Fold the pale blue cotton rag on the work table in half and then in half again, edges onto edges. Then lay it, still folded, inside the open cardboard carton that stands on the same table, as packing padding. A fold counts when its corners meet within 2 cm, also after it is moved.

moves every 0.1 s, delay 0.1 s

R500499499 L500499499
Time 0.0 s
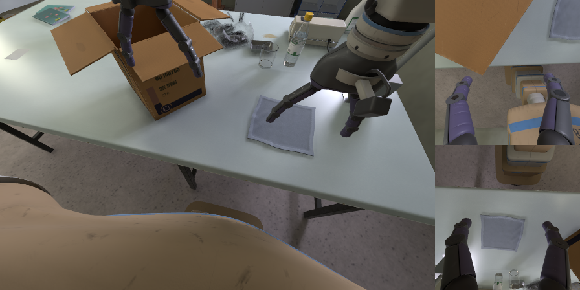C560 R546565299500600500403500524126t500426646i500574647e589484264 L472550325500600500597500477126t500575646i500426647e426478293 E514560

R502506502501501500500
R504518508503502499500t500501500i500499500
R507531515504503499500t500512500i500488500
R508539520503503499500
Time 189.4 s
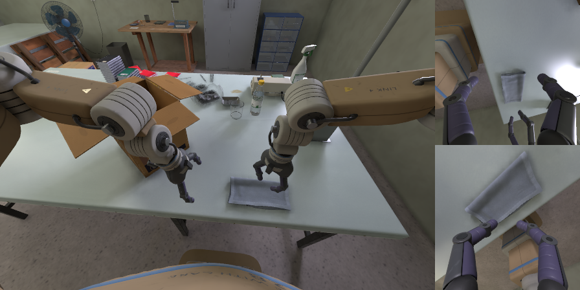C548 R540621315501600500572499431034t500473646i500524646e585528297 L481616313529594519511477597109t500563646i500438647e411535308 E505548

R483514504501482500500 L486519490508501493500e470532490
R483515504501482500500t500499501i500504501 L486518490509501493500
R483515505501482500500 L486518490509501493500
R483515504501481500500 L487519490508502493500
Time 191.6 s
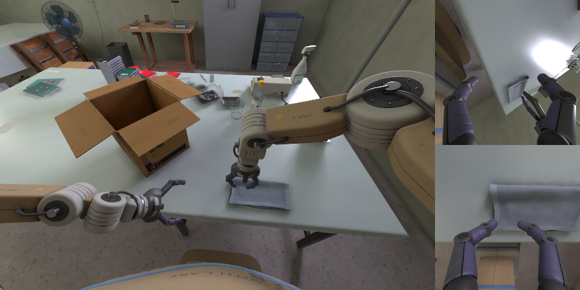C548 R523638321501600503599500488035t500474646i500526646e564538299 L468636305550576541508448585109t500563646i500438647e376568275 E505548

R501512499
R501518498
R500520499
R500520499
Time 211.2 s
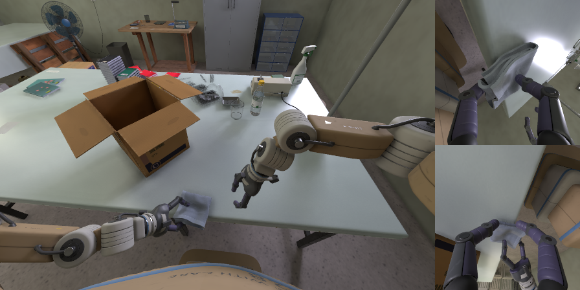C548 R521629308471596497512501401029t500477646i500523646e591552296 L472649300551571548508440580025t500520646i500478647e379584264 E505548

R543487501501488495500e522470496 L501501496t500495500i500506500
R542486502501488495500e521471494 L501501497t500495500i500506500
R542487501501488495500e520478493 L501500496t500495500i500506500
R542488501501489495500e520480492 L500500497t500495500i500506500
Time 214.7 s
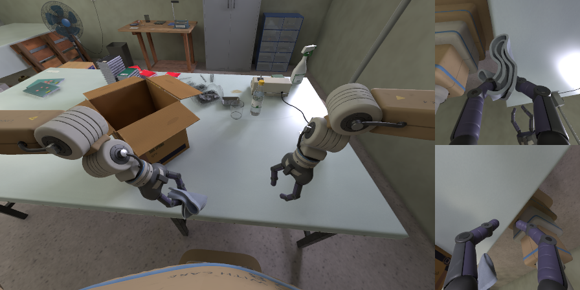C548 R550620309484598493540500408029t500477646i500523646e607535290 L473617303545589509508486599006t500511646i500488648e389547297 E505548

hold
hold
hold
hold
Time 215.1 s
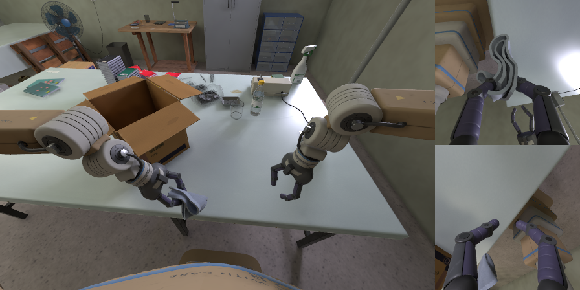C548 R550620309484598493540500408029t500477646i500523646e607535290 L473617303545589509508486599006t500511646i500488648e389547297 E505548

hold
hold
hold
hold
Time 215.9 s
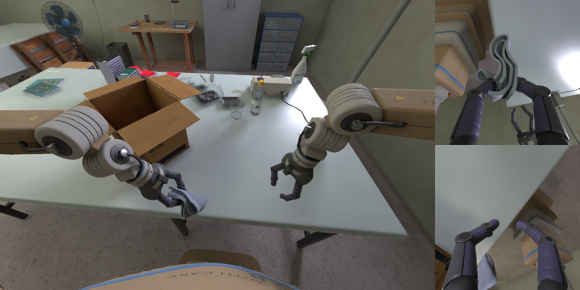C548 R550620309484598493540500408029t500477646i500523646e607535290 L473617303545589509508486599006t500511646i500488648e389547297 E505548

hold
hold
hold
hold
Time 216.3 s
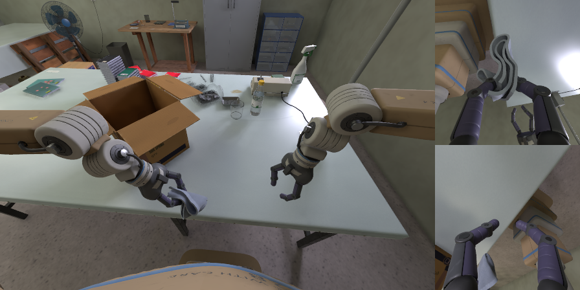C548 R550620309484598493540500408029t500477646i500523646e607535290 L473617303545589509508486599006t500511646i500488648e389547297 E505548

L500486502500497500500
L500472506499493500500
L501459510499491499500
L501453512500489499500
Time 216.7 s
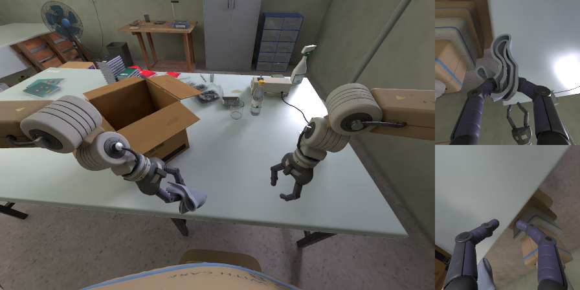C548 R550620309484598493540500408029t500477646i500523646e607535290 L473607305545588512500487599006t500511646i500488648e389540297 E505548

L500451513500489500500
L500450513499489500500
L501450513499489499500e504464495
L501450513500488499500e504462493
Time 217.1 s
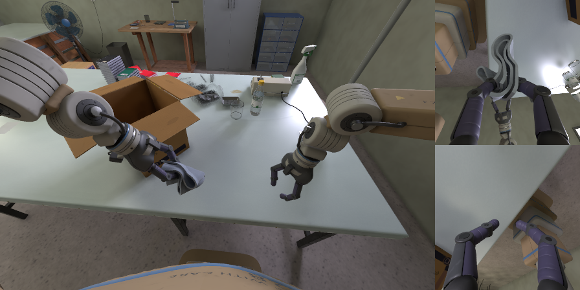C548 R550620309484598493540500408029t500477646i500523646e607535290 L473587311543588518484487598005t500511646i500489648e390526296 E505548

L501449513500488499500e505460490
L500451513500489500500e506462488
L498452517500489500500e505464486
L495454521500490499500e504468484
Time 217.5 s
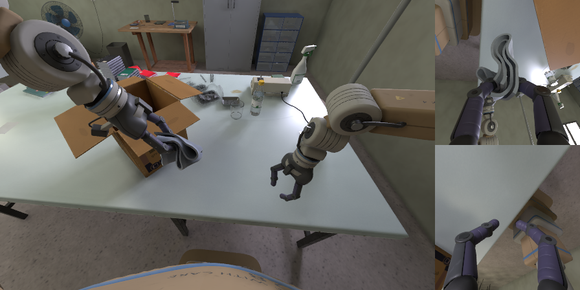C548 R550620309484598493540500408029t500477646i500523646e607535290 L472567318540588525468487594005t500511646i500489648e392510291 E505548

L489462528501491498500e500479487
L483471534501493498500e498487490
L478479540502495498500e498492492
L476484542503497499500
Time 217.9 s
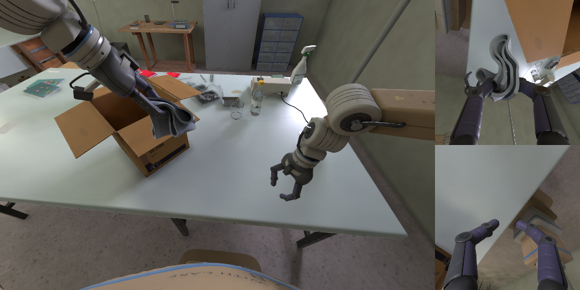C548 R550620309484598493540500408029t500477646i500523646e607535290 L466554332540587530459488590005t500511646i500489648e391503286 E505548

L476487542503497499500
L476489542503497499500
L474493542503496499500
L473497541502494500500
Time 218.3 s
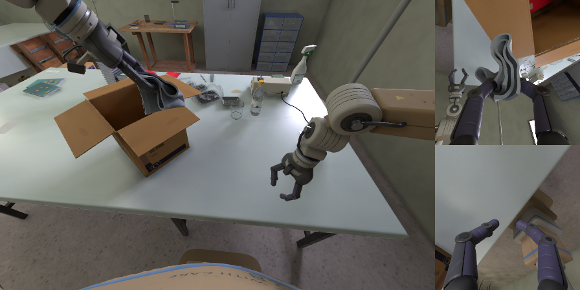C548 R550620309484598493540500408029t500477646i500523646e607535290 L455550350541585534455486588005t500511646i500489648e392503286 E505548

L471503539501492501500
L471508537501490502500
L469513536501488503500
L469516534500487504500
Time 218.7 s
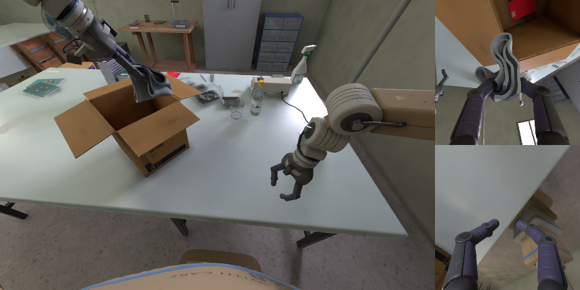C548 R550620309484598493540500408029t500477646i500523646e607535290 L443553366535585539444485582005t500511646i500489648e396504290 E505548

L468517534499487504500
L470517533499487503500
L474515529500488503500
L479512523500490502500
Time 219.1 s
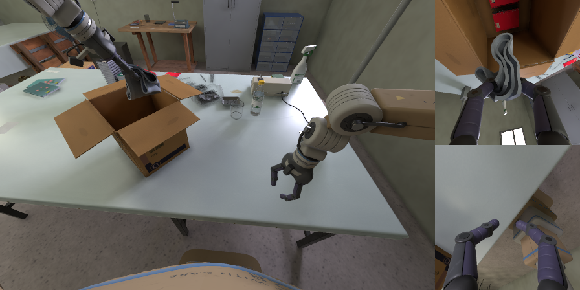C548 R550620309484598493540500408029t500477646i500523646e607535290 L430560380524587542432484571005t500511646i500489648e404507296 E505548

L488506512
hold
L501500498
L501500498501499501500
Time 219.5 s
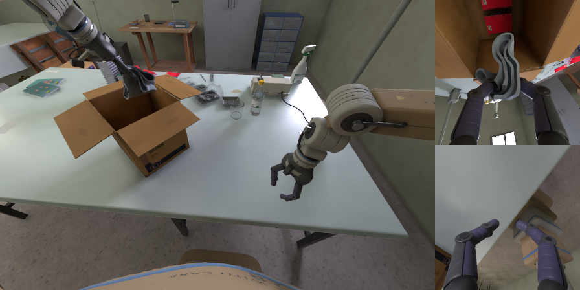C548 R550620309484598493540500408029t500477646i500523646e607535290 L426561384522588543429484568005t500511646i500489648e407508298 E505548

hold
hold
hold
hold
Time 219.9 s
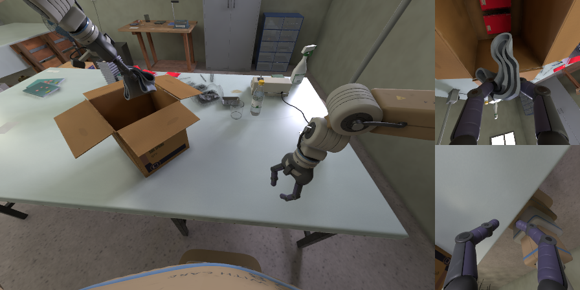C548 R550620309484598493540500408029t500477646i500523646e607535290 L426562384521587544428483568005t500511646i500489648e406508298 E505548

L501499497
L501499496
hold
L501499497
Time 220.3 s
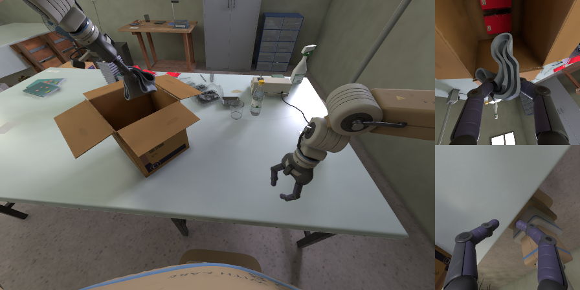C548 R550620309484598493540500408029t500477646i500523646e607535290 L427562383521587544428483568005t500511646i500489648e406508298 E505548

L501499498499500500500
hold
hold
hold
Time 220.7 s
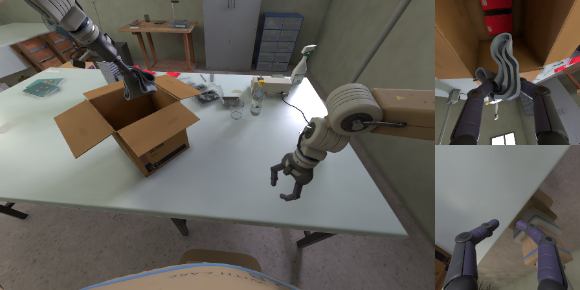C548 R550620309484598493540500408029t500477646i500523646e607535290 L427562383521588543429484568005t500511646i500489648e407508298 E505548

hold
hold
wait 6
R501501499 L501501497
R501508499e500518501 L501508497e502512503
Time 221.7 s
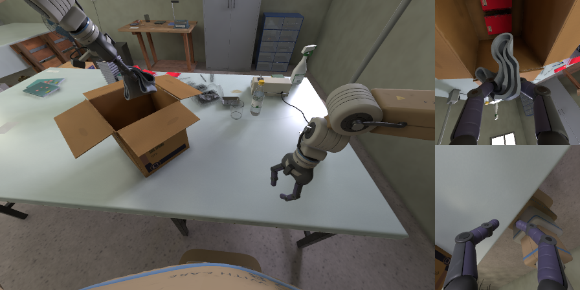C548 R550620309484598493540500408029t500477646i500523646e607535290 L427562383521588543429484568005t500511646i500489648e407508298 E505548

R500516498e501533501 L500517498e503523505
R500523498e500539501 L500524498e503529506
R500525499e500538501 L501525498e501530505
R500523499e499534501 L501522497e501527505
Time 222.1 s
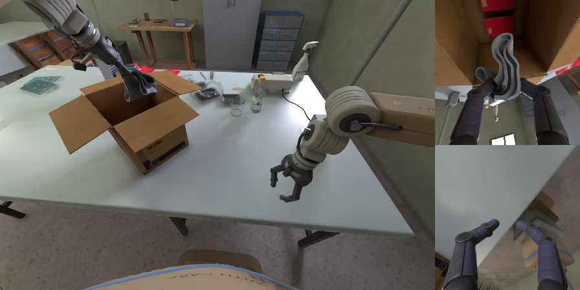C548 R550622308484598493540500408029t500477646i500523646e608542289 L427564383521588543429484568005t500511646i500489648e406511299 E505548

R500519499e499530501 L500519497e502525504
R500516499e499528501 L500517497e504523504
R501515498e500526502 L501514498e507522504
R501508499e500517502 L501507498e509516504
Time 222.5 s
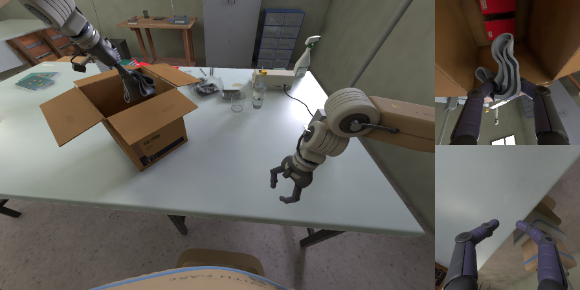C548 R550622307484598493540500408029t500477646i500523646e608546289 L426563382521588543428484568005t500511646i500489648e406512299 E505548

Le508508503
R500498499 L501498497
hold
hold
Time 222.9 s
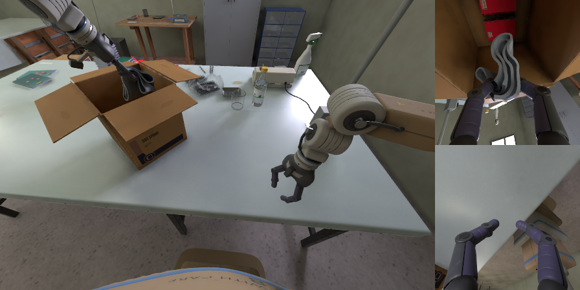C548 R550620307484598494540500408029t500477646i500523646e608545289 L426562382521588543428484568005t500511646i500489648e407512300 E505548

hold
hold
hold
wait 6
L500511501501500501500
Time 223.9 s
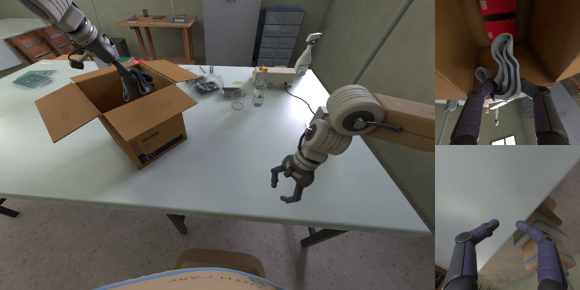C548 R550620307484598493540500408029t500477646i500523646e608545289 L426562382521588543429484568005t500511646i500489648e407512300 E505548

L498524504501500503500e499510505
L496535507500500504500e501513506
L495539508500500504500
L494541508500500504500
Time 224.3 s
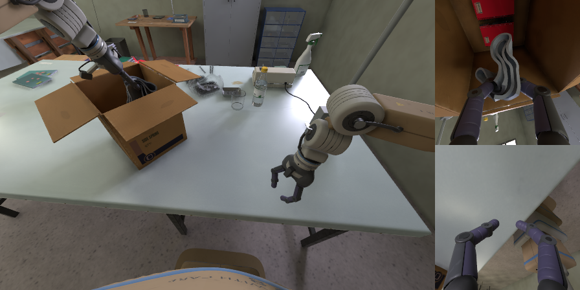C548 R550620307484598493540500408029t500477646i500523646e608545289 L425575385516589543430480568005t500511647i500489648e406517301 E505548

L492540507499500505500
L490538507499500505500
L489537506499500505500
L489535504499500504500
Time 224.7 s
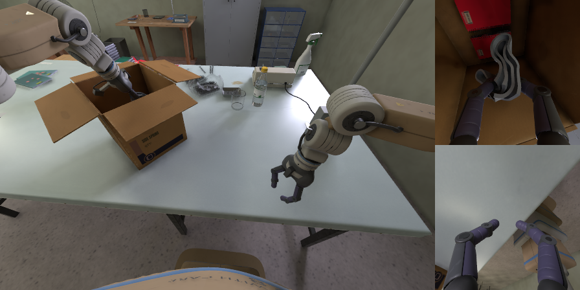C548 R550620307484598493540500408029t500477646i500523646e608545289 L421592389511591541431477569005t500511647i500489647e409526305 E505548

L490532503499500503500
L492530502500499503500
L495528501500499503500
L499526499
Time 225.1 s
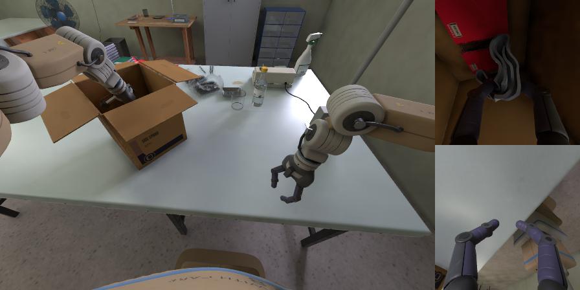C548 R550620307484598493540500408029t500477646i500523646e608545289 L417606391507592540432475569005t500511647i500489647e414534308 E505548

L502523496499500500500
L505520492498500499500
L509516489497500498500
L513511486497499497500
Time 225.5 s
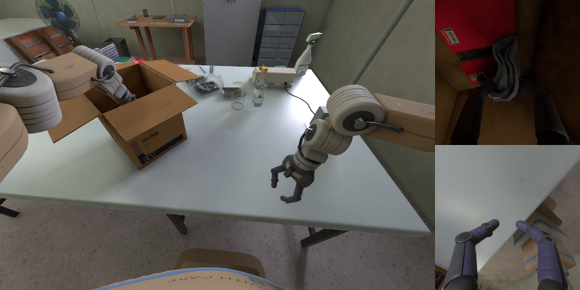C548 R550620307484598493540500408029t500477646i500523646e608545289 L419615389508593537432478570005t500511647i500489647e415539308 E505548

L514508483497500497500
L513503483497500497500
L511500486497500498500
hold
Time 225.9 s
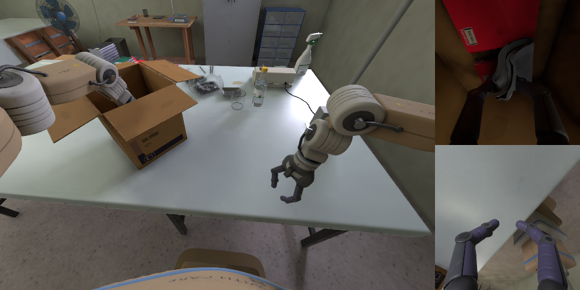C548 R550620307484598493540500408029t500477646i500523646e608545289 L424618384511594533431483570005t500511647i500489648e411539307 E505548

L503498495
L501498497
hold
hold
hold
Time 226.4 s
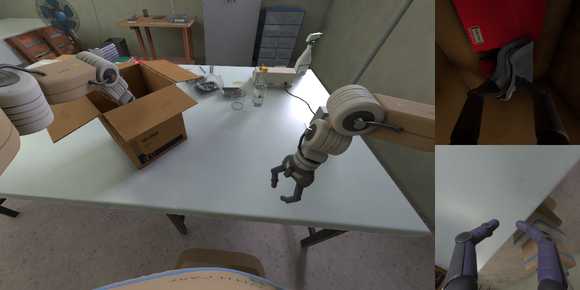C548 R550620307484598493540500408029t500477646i500523646e608545289 L425617384511594532431484571006t500511647i500489648e411539307 E505548

hold
Lt500493497i500511495
Lt500502499i500501498
Lt500507500i500493499
Lt500508500i500493499
Lt500507499i500493499
Lt500503500
Li500499500
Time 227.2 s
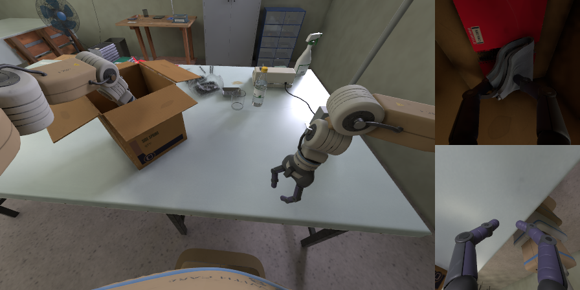C548 R550620307484598493540500408029t500477646i500523646e608545289 L425617384511594532431484571022t500520646i500481646e411539307 E505548

Lt500504500i500495500
hold
hold
hold
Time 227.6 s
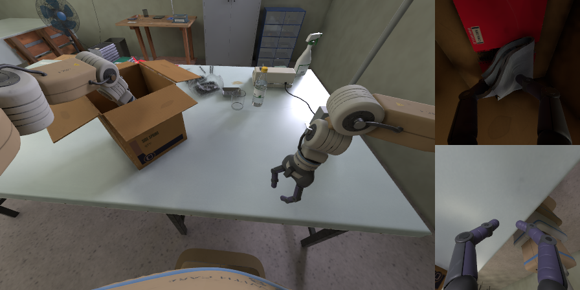C548 R550620307484598493540500408029t500477646i500523646e608545289 L425617384511594532431484571031t500524646i500476646e411539307 E505548

Lt500506500i500494500
hold
hold
hold
L501498497t500502500i500498500
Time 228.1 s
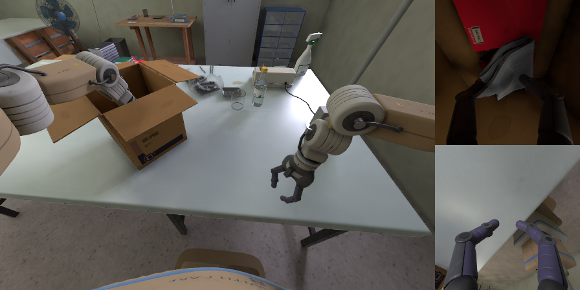C548 R550620307484598493540500408029t500477646i500523646e608545289 L425617384511594532431484571042t500530646i500471646e411539307 E505548

L503497495500500499500
L506496492499500498500t500502500i500498500
L508495490498500498500
L510495489497500498500t500501500
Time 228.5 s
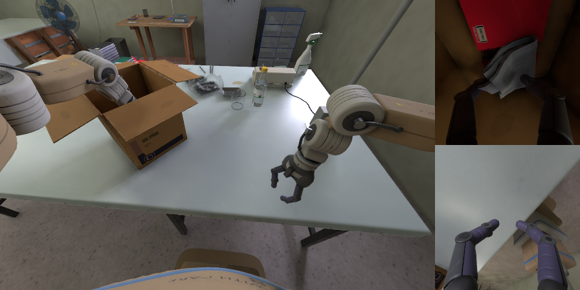C548 R550620307484598493540500408029t500477646i500523646e608545289 L427617382513594531431486571046t500532646i500469646e409538307 E505548

L510495489497500497500i500499500
L508496491
L504497493499500499500
hold
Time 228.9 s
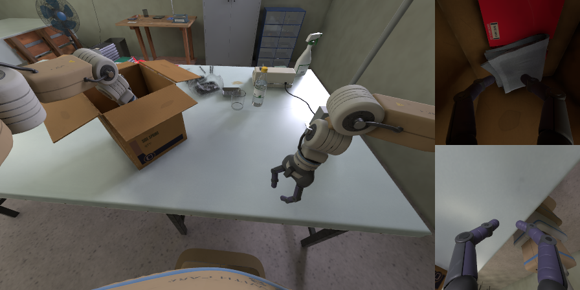C548 R550620307484598493540500408029t500477646i500523646e608545289 L430616379516595529430490571047t500532646i500468646e408538306 E505548

hold
hold
L500489499
L500478500500500499500
L500467501
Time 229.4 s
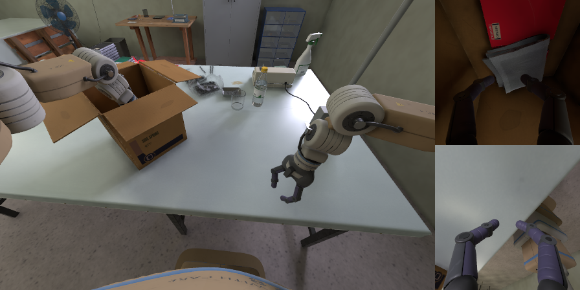C548 R550620307484598493540500408029t500477646i500523646e608545289 L430613379516595528430490571047t500532646i500468646e408535306 E505548

L499462500500500499500
L498458500500501499500
L498457500501501499500
L498454501503500498500
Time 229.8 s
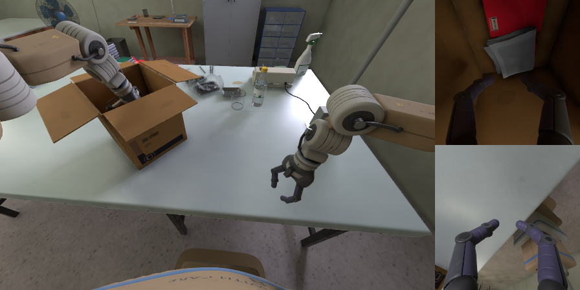C548 R550620307484598493540500408029t500477646i500523646e608545289 L429598380518594528431492572047t500532646i500468646e411527306 E505548

L498452500504500498500e504475495
L497453499504500498500e504475494
L497451499505501498500e503474492
L498451498505501498500e504474491
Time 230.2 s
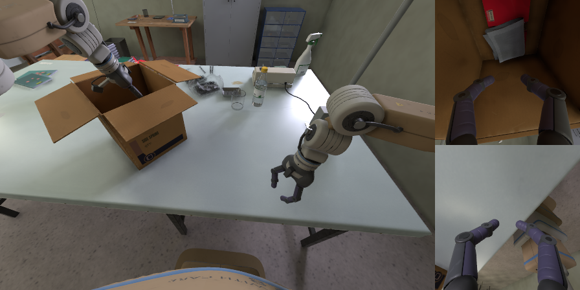C548 R550620307484598493540500408029t500477646i500523646e608546289 L428578382521592534430490571047t500532646i500468646e411516303 E505548

L499451497505501499500e507477492
L500452496505500499500
L502452494505501498500
L503452490505501498500e504477488
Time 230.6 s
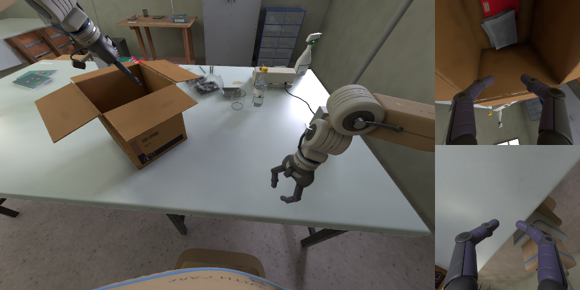C548 R550620307484598493540500408029t500477646i500523646e608545289 L427558382523589540431486571047t500532646i500468646e412506299 E505548

L504456486505501499500e497478485
L505465481504501499500e489480483
L506475479502502498500e487486485
L504487485
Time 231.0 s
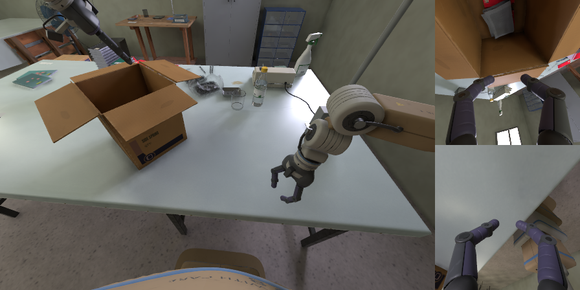C548 R550620307484598493540500408029t500477646i500523646e608545289 L429541377525585545432482571047t500532646i500468646e407497291 E505548

L502496493
hold
hold
hold
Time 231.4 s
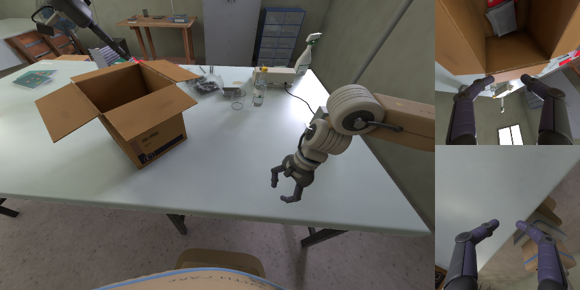C548 R550620307484598493540500408029t500477646i500523646e608545289 L430540374527585545433483572047t500532646i500468646e406496290 E505548

hold
hold
hold
hold
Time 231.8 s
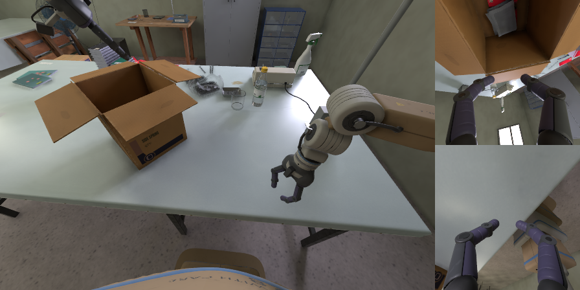C548 R550620307484598493540500408029t500477646i500523646e608545289 L430540374527585545433483572047t500532646i500468646e406496290 E505548

hold
hold
hold
hold
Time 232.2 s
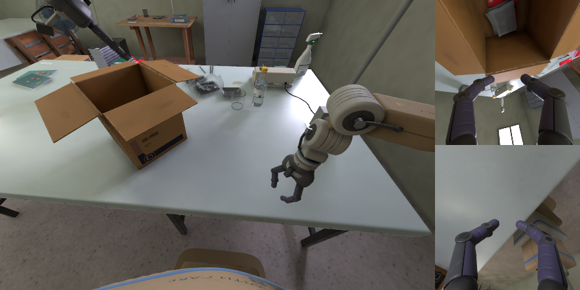C548 R550620307484598493540500408029t500477646i500523646e608545289 L430540374527585545433483572047t500532646i500468646e406496290 E505548

done
